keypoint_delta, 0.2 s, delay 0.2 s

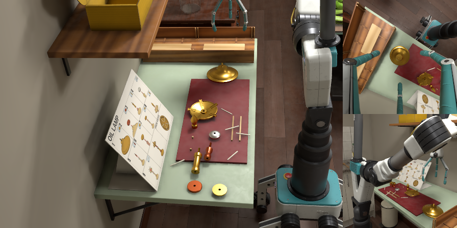R 163 1041 1797, 0 100 0, -13 0 -99, 134, tips 0 -73 200, 63 37 200, -63 37 200. Base. Camera 2134, -6 65 76, 100 10 0

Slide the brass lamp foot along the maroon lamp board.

R481571495495500468504500532t500518500i485491500m515491500
